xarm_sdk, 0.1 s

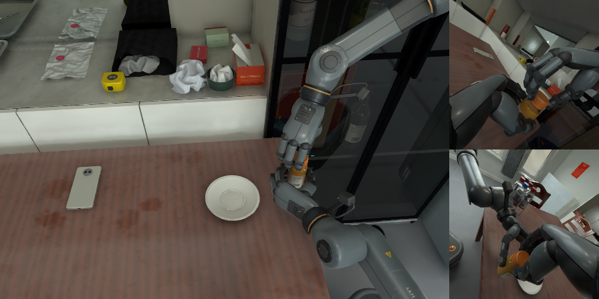R 494 38 956, 0 0 -100, -12 99 0, 31, tips 19 20 123, 25 67 125, 6 67 124, -14 61 121. L 497 42 909, 41 -88 -24, -90 -43 1, 36, tips 17 -16 124, 25 -67 124, 6 -68 124, -14 -66 121. Camera 290 537 1542, 45 -51 -73, -76 -65 -1
right.set_servo_cartesian([494.5, 38.2, 956.3, -179.9, -0.1, -173.1])
right.set_gripper_position(273)
right.move_thumb(19.0, 19.8, 123.4)
right.move_index(25.3, 66.9, 124.7)
right.move_middle(5.6, 67.2, 124.4)
right.move_ring(-13.8, 60.6, 121.1)
left.set_servo_cartesian([497.4, 41.6, 908.8, 177.2, -76.0, -62.1])
left.set_gripper_position(318)
left.move_thumb(17.0, -15.5, 123.8)
left.move_index(25.4, -67.4, 124.1)
left.move_middle(5.6, -68.5, 124.1)
left.move_ring(-14.3, -65.8, 120.5)

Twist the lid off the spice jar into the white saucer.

right.set_servo_cartesian([494.6, 38.4, 956.4, -179.9, -0.1, -156.0])
right.set_gripper_position(131)
right.move_thumb(18.5, 47.7, 115.5)
right.move_index(23.8, 48.9, 119.2)
right.move_middle(5.6, 59.0, 121.5)
right.move_ring(-13.3, 60.5, 121.2)
left.set_servo_cartesian([497.4, 41.3, 909.1, 177.5, -76.0, -62.5])
left.set_gripper_position(182)
left.move_thumb(20.0, -52.4, 113.5)
left.move_index(24.4, -50.1, 118.5)
left.move_middle(5.6, -58.6, 121.4)
left.move_ring(-14.4, -61.0, 119.2)
